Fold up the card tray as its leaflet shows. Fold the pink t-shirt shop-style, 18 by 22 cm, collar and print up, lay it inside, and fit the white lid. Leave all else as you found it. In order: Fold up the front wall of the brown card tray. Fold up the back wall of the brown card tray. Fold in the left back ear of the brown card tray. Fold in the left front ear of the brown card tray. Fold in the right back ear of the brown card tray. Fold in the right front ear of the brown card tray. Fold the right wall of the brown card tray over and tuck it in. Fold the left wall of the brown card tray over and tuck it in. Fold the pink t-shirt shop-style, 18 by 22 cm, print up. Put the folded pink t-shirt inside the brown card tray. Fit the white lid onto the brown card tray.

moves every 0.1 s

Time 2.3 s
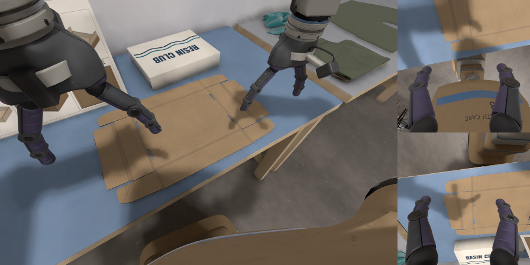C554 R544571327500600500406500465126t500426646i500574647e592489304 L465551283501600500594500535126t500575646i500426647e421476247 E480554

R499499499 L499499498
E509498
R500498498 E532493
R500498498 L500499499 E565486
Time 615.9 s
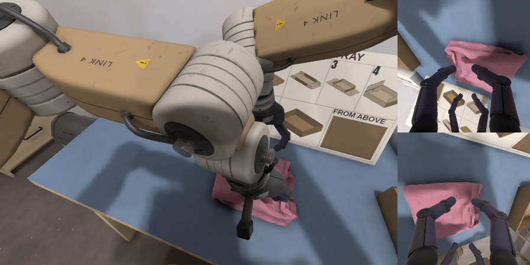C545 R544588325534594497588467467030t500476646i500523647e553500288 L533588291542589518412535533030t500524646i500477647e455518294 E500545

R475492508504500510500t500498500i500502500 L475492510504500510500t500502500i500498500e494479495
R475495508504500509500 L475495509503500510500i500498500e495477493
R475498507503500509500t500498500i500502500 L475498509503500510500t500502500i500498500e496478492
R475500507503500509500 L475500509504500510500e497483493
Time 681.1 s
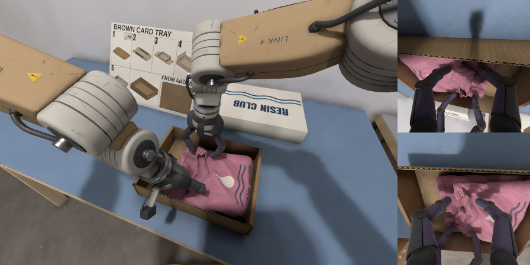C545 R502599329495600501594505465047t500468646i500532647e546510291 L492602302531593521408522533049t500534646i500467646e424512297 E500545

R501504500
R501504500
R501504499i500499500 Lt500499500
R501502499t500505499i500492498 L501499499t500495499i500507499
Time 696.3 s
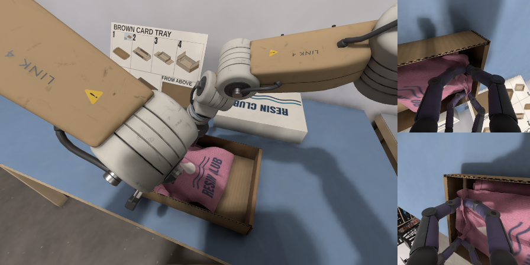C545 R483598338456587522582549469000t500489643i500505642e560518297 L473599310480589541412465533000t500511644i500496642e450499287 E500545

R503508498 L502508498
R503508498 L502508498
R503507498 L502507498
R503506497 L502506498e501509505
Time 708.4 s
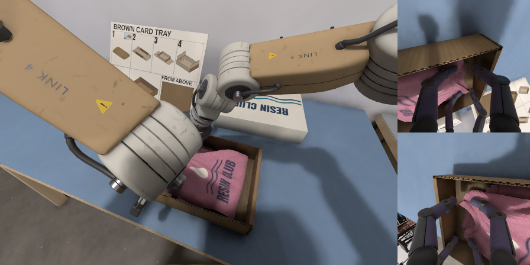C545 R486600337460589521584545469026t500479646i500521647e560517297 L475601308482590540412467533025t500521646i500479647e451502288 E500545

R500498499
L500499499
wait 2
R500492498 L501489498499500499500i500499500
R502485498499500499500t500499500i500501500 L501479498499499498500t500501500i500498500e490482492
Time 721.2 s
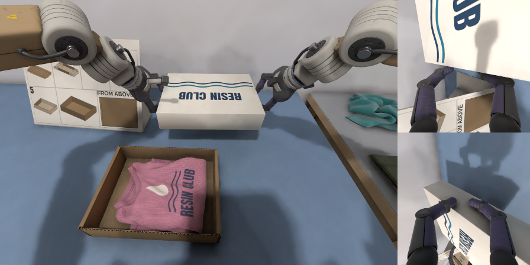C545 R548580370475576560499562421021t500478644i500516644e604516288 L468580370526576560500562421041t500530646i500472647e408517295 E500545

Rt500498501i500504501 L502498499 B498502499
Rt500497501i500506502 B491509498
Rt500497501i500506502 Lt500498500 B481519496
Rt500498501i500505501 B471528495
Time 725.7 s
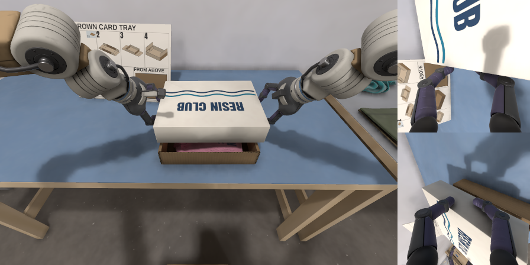C545 R548581356475576560500562421036t500473646i500526646e610516284 L468581356526576560500562422039t500528645i500472647e402516293 E500545

R498505483 L502506483
R497505487 L501505487i500499500
R497503491 L502503491
L502501495
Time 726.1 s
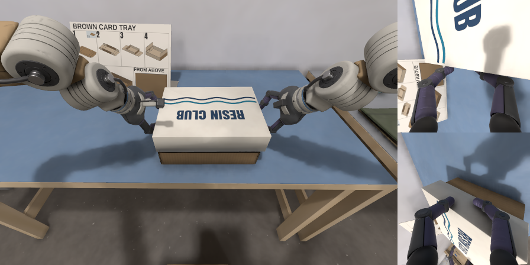C545 R548583351475576560500562421036t500473646i500526646e612517283 L468583351526576560500562422039t500529646i500473647e400517292 E500545

hold
hold
hold
R497498497499500500500 L501498498i500498500
R496498497 L500499498499501499500
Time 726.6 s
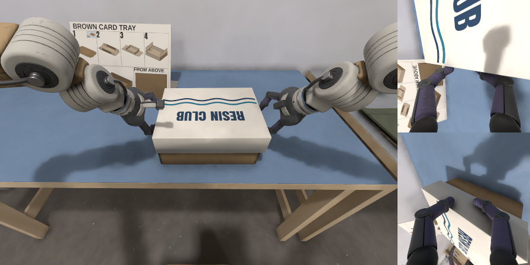C545 R548584350475577559499561421036t500473646i500526646e612517283 L468584350526576560500562421039t500529646i500472647e400517292 E500545

R495498498499499500500 L499499498
R494499498499499501500 L499497497499500500500
L500497498499500500500
R497499498 L502499499
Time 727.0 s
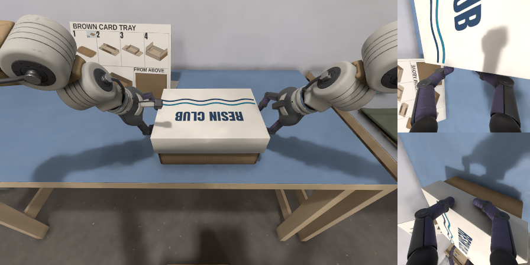C545 R547584350474577558499560420036t500473646i500526646e611517284 L467584350526577558500560420039t500529646i500472646e399517292 E500545

R497500499 L502500499
R497501499 L502501498
R497502498 L501502498
R498503498 L502503499
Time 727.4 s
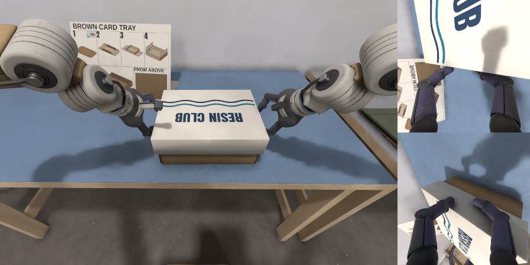C545 R547585350474577558499560420036t500473646i500526646e611517284 L467585350526577558500560420039t500529646i500472646e399518292 E500545

R498503499 L502503499t500500501
R498503499 L502503499i500498501
R497503498 L502502498
R497503498 L502502499
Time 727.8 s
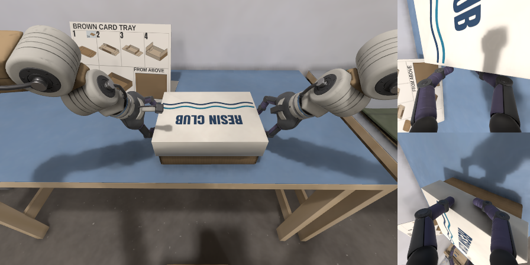C545 R547587350474577558499560420036t500473646i500526646e611518284 L467587350526577558500560420039t500528647i500472647e399519293 E500545

R498502499 L502503499t500500499
R498502499 L502503499
R497501498
R497500498 L501499498i500499500
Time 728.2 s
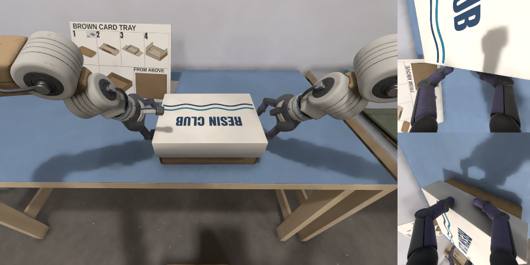C545 R547589350474577558499560420036t500473646i500526646e611519284 L467589350526577558500560420039t500528646i500472647e399520293 E500545

hold
Lt500501500
hold
R498499499 L502499499
R498500499 L502501499
R497502499 L502502499
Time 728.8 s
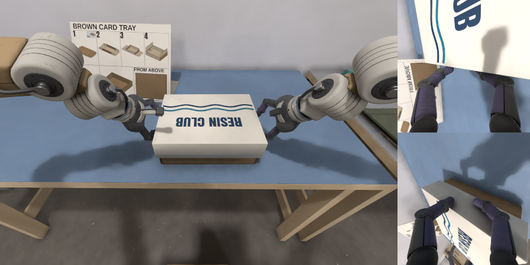C545 R547589350474577558499560420036t500473646i500526646e612520285 L467589350526577558500560420039t500528646i500472647e399521293 E500545

R497503499 L502503499
R498504499 L502504499
R498504499 L502504499
R498504499 L502504499
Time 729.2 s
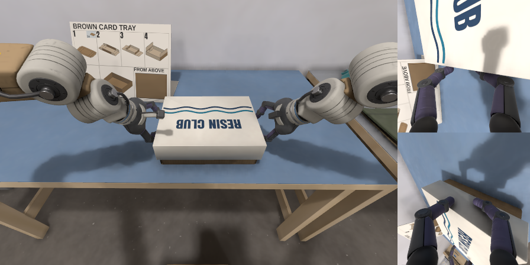C545 R547592350474577558499560420036t500473646i500526646e612521285 L467592350526577558500560420039t500529646i500472647e399522293 E500545

R497504498 L502504499t500500501
R497504498 L501503499
R497503499 L501503498
R498504499 L502504498
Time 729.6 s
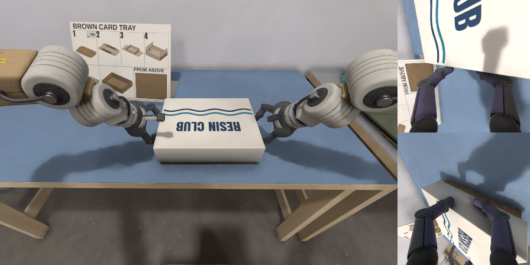C545 R547594350474577558499560420036t500473646i500526646e612523285 L467594350526577558500560420039t500528647i500472647e399524294 E500545

R498504498 L502504499
R498504498 L502504499
R498504499 L502504499
R498504499 L502503499t500500499
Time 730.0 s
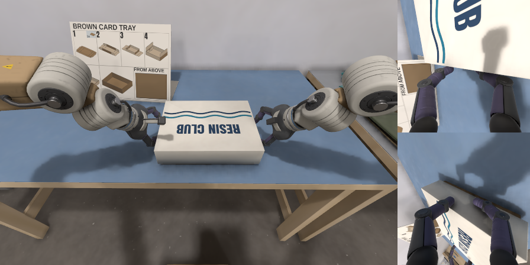C545 R547597350474577558499560420036t500473646i500526646e612524286 L467597350526577558500560420039t500528647i500472647e399525294 E500545

R498503499 L502503499
R497503499 L502503499
R497502499 L502502498i500499500
R498501498 L502501498
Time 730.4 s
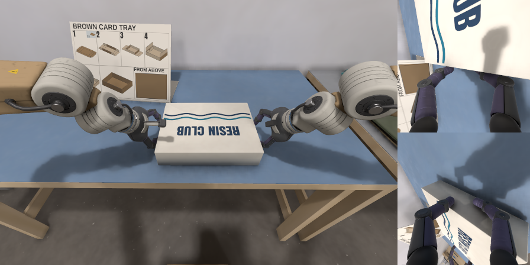C545 R547599350474577558499560420036t500473646i500526646e612526286 L467599350526577558500560420039t500528646i500472647e399527294 E500545

R498501498 L502501499
R498501499 L502501499
R497500499 L502500499
R497500499 L501500499
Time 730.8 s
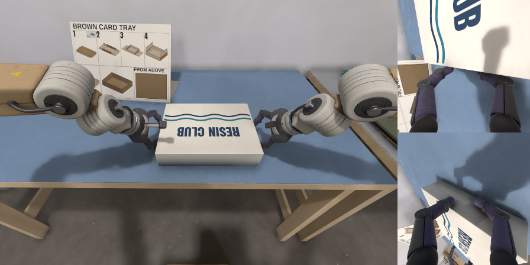C545 R547600350474577558499560420036t500473646i500526646e612526286 L467599350526577558500560420039t500528646i500472646e399528295 E500545

R497501499 L501501499
L502501499t500501501
R500498499500500500500 L500498499500500500500
hold
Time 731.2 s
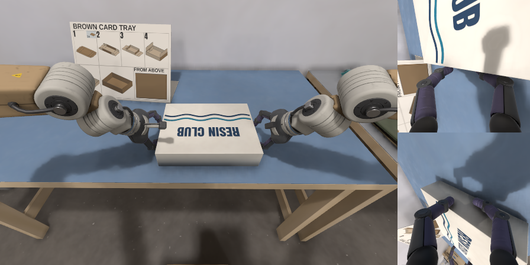C545 R547600350474577558499560420036t500473646i500526646e612527286 L467600350526577558500560420040t500528646i500471647e399528295 E500545

R499498499 L500498499i500501500
Lt500501500
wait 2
R502497499 L497497499
R506495499 L493495500
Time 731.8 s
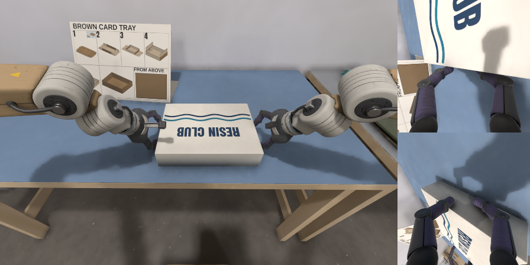C545 R547600350474577558499560420036t500473646i500526646e612527286 L466599350526577558500560420040t500529646i500472647e398528294 E500545

R507488501 L493489501
R505481502t500499500i500502500 L495482502t500499500
R503477503 L497477503
R501476504 L498476504
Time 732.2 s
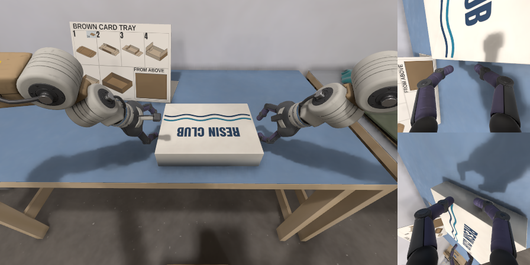C545 R550593351474577558499560420038t500472646i500527646e614523284 L464593351526577558500560420040t500529646i500472646e397524293 E500545

R498477505 L501477504
R495479505 L505479504
R488485505 L512485505
R481492505 L518492506e520493507
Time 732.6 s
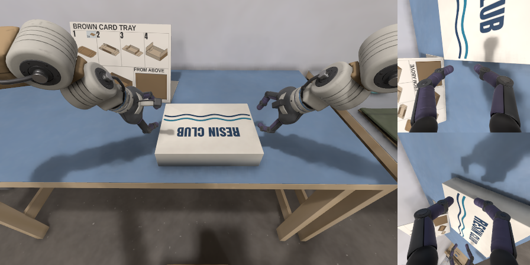C545 R547585353474577558499560420039t500472646i500528646e611519285 L467585354526577558500560420040t500528646i500472646e400520293 E500545

R478496506 L521496506
R478497505 L521497506
R483499503 L517499504
R490502501 L510502502
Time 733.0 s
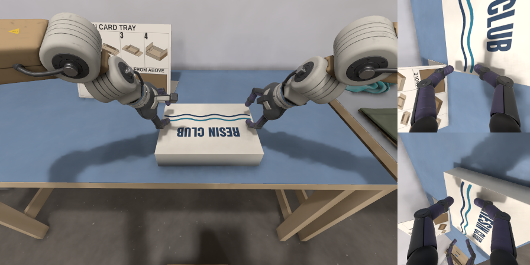C545 R539585356474577558499560420039t500472646i500528646e603518289 L475584357526577558500560420040t500528646i500472646e408519296 E500545

R495502500 L504502500
hold
hold
hold
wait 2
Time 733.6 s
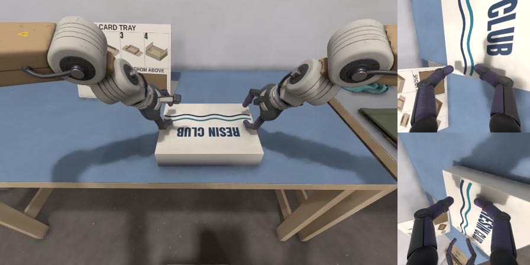C545 R538586356474577558499560420039t500472646i500528646e602519290 L476585357526577558500560420040t500528646i500472646e409519296 E500545

L499499499
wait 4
R499500499 L500501499
R499502499 L500502499
R500502499 L499502498
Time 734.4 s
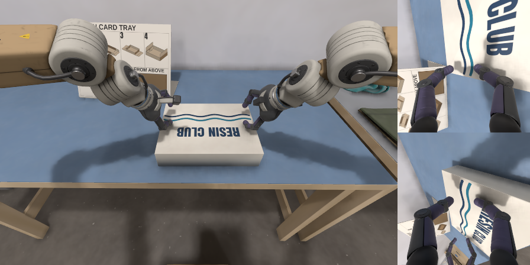C545 R537586356474577558499560420039t500472646i500528646e602519290 L476586357526577558500560420040t500528646i500472646e409520297 E500545

R500501499 L499501498
R500500498 L500501499
R500500498 L500501499
R500500499
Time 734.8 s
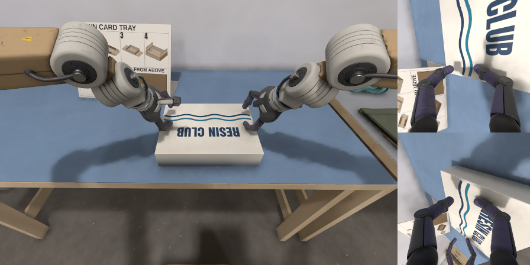C545 R538587356474577558499560420038t500472646i500527646e602520290 L476587357526577558500560420039t500527646i500472646e409520297 E500545

R500501499 L499501499
Ri500501501 L500501499t500502500
R500502500e497499501 L500502499
R500502500
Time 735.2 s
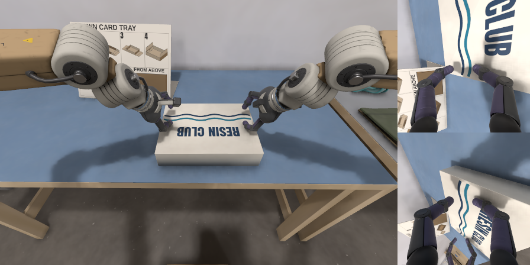C545 R538587357474577558499560420036t500472646i500524646e602519291 L476587357526577558500560420036t500525645i500472646e409521297 E500545

R500502500i500504502 L499502500t500505501
R500502500i500505502 L499502500
R500503499i500506502 L499503500t500506502
R500504499i500507502 Lt500507502
R500499500i500509502 L500499500t500508502
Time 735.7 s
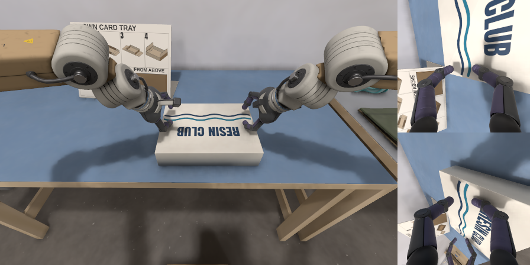C545 R537588357474577558499560420034t500472646i500523646e602519291 L476588357526577558500560420036t500525645i500472646e409521297 E500545

Lt500509502
Ri500510502 Lt500509502
Ri500509502 Lt500508502
Ri500510502
Lt500508502
R500498498t500498500i500512502 L499499499t500510502i500499500
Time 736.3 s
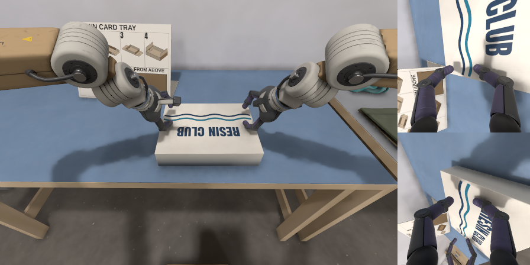C545 R538587357474577558499560420037t500472646i500526647e602519290 L476587357526577558500560420038t500527646i500472646e409521297 E500545

R501491498i500512501 L498491499
R503483499t500495500i500515501 L496483498t500514501i500496500
R507477499i500510500 L494477498500500500500t500509500i500496500
R510478499499499499500t500493500i500503499 L491477499499501501500t500503499i500492500
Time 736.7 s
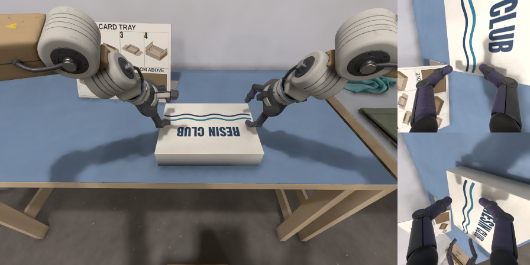C545 R539581356474577558499560420055t500468646i500540648e603515288 L475581357526577558500560420054t500540647i500469647e408517295 E500545

R512482500498499498500i500498499 L488482500498502502500t500498499i500494500
R513486501497499498500t500492500i500501499 L486486501497501502500t500501499i500492500
R513488500497498498500 L486487501497501501500i500494500
R514488500497498498500t500492500i500506500 L486487501498502501500t500506500i500491500
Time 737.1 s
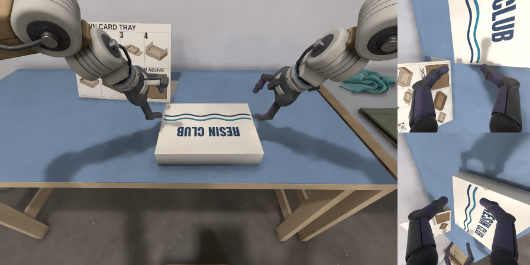C545 R545575357475580555503557418064t500459646i500541647e605512286 L469575357525580555497557418063t500541646i500461647e405514293 E500545

R514487500 L486488500498502502500t500505500
R514488500498499499500t500493500i500507500 L486488500497501502500t500507500i500493500
R513488500497499498500t500495500i500506500 L486488500497501502500t500506500i500494500
R514488500497499498500t500493500i500508500 L486489500497502502500t500507500i500493500
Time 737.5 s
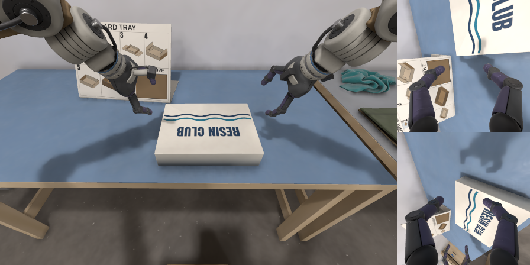C545 R551570357476582551505554416079t500451646i500548647e607510284 L463570358525583551493554416079t500549646i500453647e402511291 E500545

R513488500497499498500t500494500i500507500 L486489501498502502500t500506500i500493500
R513488500497498498500t500493500i500507500 L486489500498501502500t500506500i500493500e500492496
R514488499498498498500t500494500i500507500 L486488500497501501500t500506500i500493500e501491496
R514489499498499498500t500494500i500506500 L487488500497502501500t500505500i500494500
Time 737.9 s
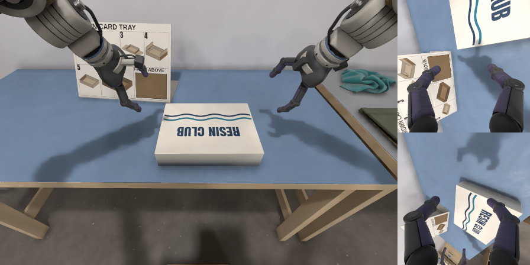C545 R557566357477585547509550414096t500443646i500556647e607507282 L457566358524585547490550414096t500557646i500444647e401508289 E500545

R514489500497499498500t500493499i500507499 L487488500497502502500t500507500i500493500
R513488500497499498500i500506499 L486488501497501502500
R513488500498499498500t500493500i500508500 L486488501498501502500t500508500i500492500
R514488500498499498500 L486488500498502502500
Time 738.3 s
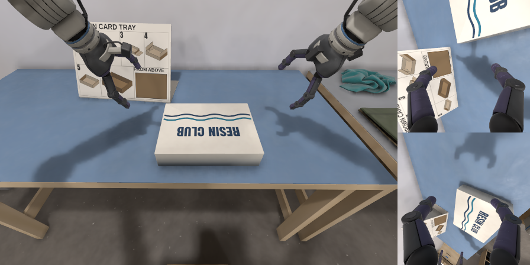C545 R563561358478587543512547412113t500435646i500565647e607504281 L451561359523587543487547413112t500565646i500436647e402505287 E500545

R514488500497499498500t500493500i500507500 L486489499497502502500t500508500i500492500e506490497
R512489500497499498500 L487489500498501502500t500505500e507488496
R509491499t500495500i500505500 L490491500498501501500t500505500i500495500e507492498
R507494499499499499500t500497500 L493494499
